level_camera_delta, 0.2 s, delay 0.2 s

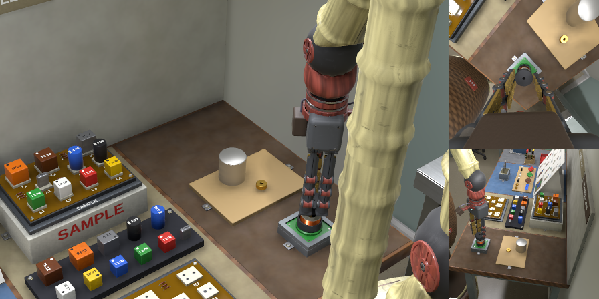R 173 809 935, 0 100 0, 5 0 100, 40. Camera 1744, 2 61 79, 100 -3 0

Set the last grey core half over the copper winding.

R500508500500500500495
